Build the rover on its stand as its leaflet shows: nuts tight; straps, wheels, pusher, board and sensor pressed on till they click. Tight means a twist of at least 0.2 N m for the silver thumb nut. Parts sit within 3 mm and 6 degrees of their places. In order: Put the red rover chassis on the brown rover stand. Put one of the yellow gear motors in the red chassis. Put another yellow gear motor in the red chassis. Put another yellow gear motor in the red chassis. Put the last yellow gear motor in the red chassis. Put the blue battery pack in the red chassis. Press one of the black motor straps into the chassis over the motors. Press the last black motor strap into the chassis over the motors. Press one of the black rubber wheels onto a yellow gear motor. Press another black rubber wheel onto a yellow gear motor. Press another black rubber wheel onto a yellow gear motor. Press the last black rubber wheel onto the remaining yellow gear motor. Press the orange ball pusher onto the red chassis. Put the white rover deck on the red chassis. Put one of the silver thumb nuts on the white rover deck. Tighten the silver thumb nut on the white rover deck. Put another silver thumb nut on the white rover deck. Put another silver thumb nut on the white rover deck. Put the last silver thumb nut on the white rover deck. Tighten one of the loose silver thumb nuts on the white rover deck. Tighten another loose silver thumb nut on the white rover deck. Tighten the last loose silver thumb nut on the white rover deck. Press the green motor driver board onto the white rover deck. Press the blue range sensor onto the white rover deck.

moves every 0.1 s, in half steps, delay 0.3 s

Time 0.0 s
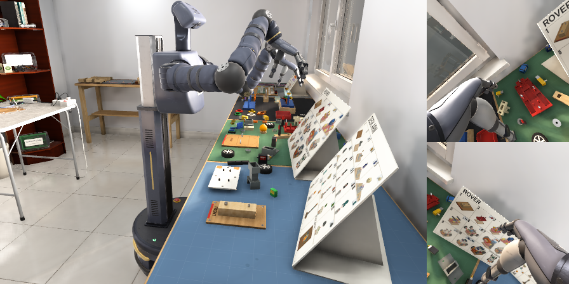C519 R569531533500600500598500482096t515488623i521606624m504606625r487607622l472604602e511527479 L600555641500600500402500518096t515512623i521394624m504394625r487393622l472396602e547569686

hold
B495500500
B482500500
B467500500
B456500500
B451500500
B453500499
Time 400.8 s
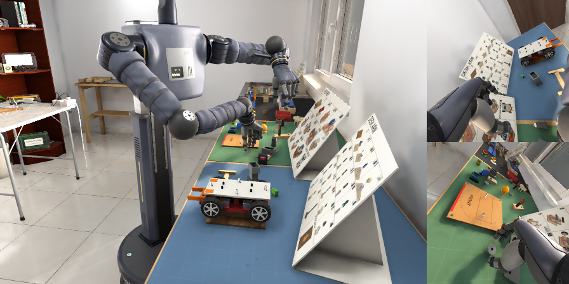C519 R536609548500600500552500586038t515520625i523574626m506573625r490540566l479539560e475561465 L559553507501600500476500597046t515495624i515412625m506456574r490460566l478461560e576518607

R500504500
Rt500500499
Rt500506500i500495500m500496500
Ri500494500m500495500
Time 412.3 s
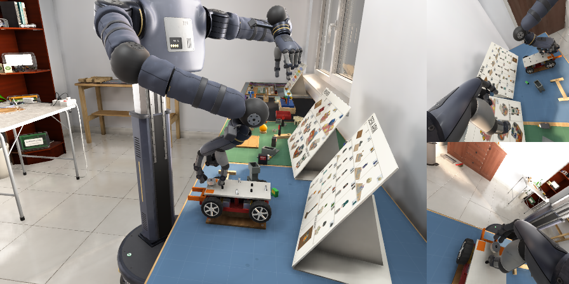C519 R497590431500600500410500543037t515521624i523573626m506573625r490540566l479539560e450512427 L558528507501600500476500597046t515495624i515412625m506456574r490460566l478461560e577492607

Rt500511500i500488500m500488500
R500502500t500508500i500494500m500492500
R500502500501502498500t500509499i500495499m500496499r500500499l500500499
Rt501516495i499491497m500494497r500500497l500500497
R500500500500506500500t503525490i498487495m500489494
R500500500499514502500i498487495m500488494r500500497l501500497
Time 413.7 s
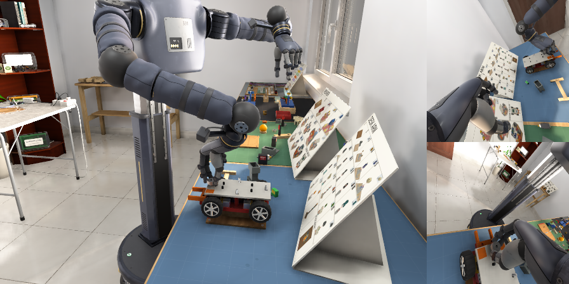C519 R497590430500600499449500586016t515532623i524563625m505563625r490540560l479540554e442515425 L559528507501600500476500597046t515495624i515412625m506456574r490460566l478461560e577492607

R497500501500602500500i498491497m501493497l500501499e403496494
R497500501499600497500t502516495r499501499
R497500501499594497500r499501499
R497500501500588500500
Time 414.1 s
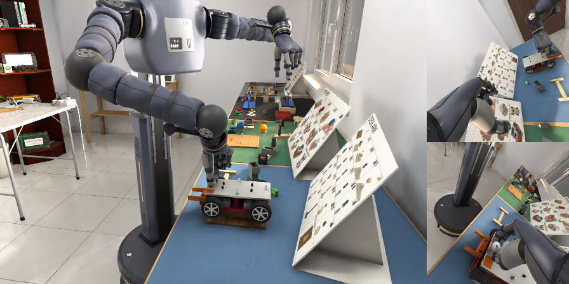C519 R497590430499600500524501597016t515532623i524563625m506563624r490541557l478541552e423516422 L558528507501600500476500597046t515495624i515412625m506456574r490460566l478461560e577492607

R497502501500580500500e451476500
R498502503498572499500t503517494i499490497m499492497r500501500
R498502503498566499500e465508511
R500502504500566500500t503518494m499491497e463542526
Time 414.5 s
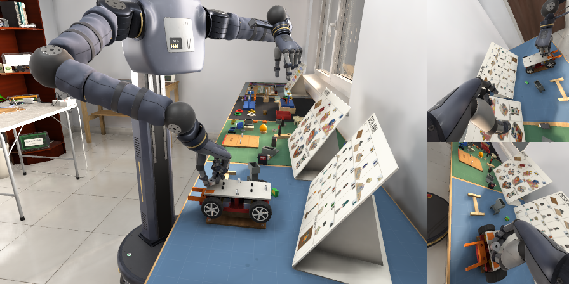C519 R496590430499600500582501557017t515532624i524563625m507563625r490542556l478542551e406514422 L558528507501600500476500597046t515495624i515412625m506456574r490460566l478461560e577492607

R500502504500568500500e464564539
R501502503500572500500e474580550
R501502503497582501500e488590558
R501502503497594501500
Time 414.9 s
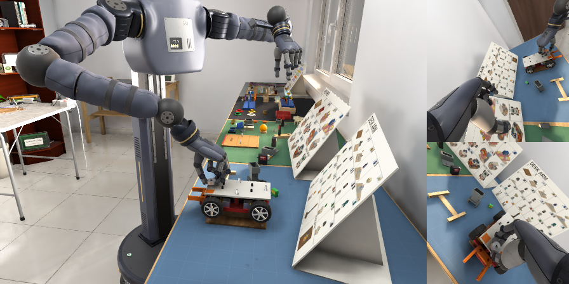C519 R496590431499600500600501508016t515532623i524563625m506563625r490543556l478542551e398515425 L559528507501600500476500597046t515495624i515412625m506456574r490460566l478461560e577492607

R502502501499602502500
R502502501499604502500
R502502501499604502500
R502502501499604502500t504517494m500493497
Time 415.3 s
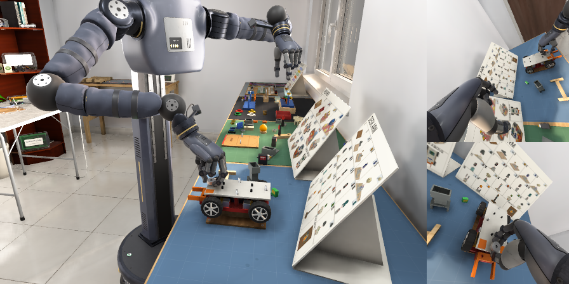C519 R496590431500600501581500441016t515532623i524563625m505563625r490543556l478542551e397537438 L558528507501600500476500597046t515495624i515412625m506456574r490460566l478461560e577492607

R502502501498602503500
R503502502498600503500e601544553
R503500502499572502500
R501500503501532503500
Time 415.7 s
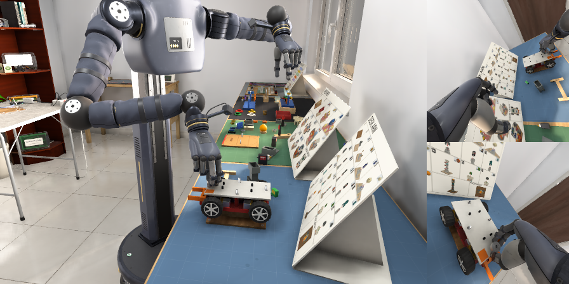C519 R496590431501600501516501401016t515531624i524563625m505562625r490543556l478542551e414552451 L558528507501600500476500597046t515495624i515412625m506456574r490460566l478461560e577492607

hold
hold
hold
hold
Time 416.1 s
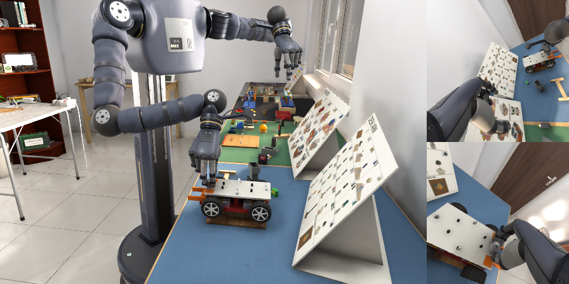C519 R497590431501600500475500403016t515532623i524563625m505563625r490543556l478542551e423555456 L559528507501600500476500597046t515495624i515412625m506456574r490460566l478461560e577492607

R502500501
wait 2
R502500501500498500500t501509498i499495499m500496499
R502500501500496500500t499500500i500499500m500499500
R500498500500492500500t500498500i500501500m500501500
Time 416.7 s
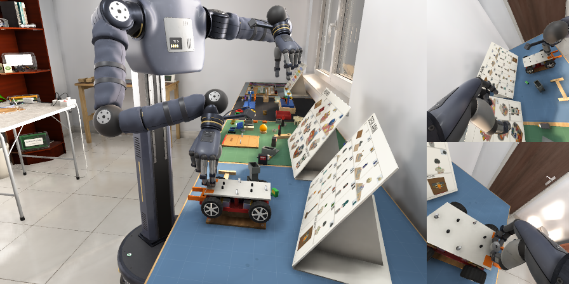C519 R497590431500600500475500403016t516532623i525563625m505563625r490543556l478542551e423555456 L558528507501600500476500597046t515495624i515412625m506456574r490460566l478461560e577492607

R500498500500480500500t500498500i500503500m500503500
R500498500500446500500t500497500i500504500m500504500
R498498499500414500500t500493500i500507500m500508500r500499502l500499501e417462452
R496500500500398500500t500493500m501507500r500500504l500500503
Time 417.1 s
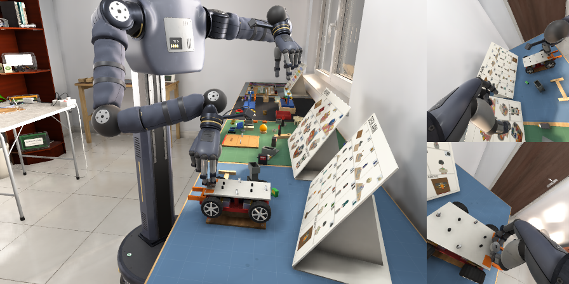C519 R497590431500600500483500402021t515529624i525565625m505565625r490543556l478542551e421554455 L559528507501600500476500597046t515495624i515412625m506456574r490460566l478461560e577492607

R496500500501396498500i499504500r500499504l500499503
R497500501503396499500t500497500l501498506
R498498499501396498500t500498501r500497504e437418442
R498498499501398498500r500498504l500500503
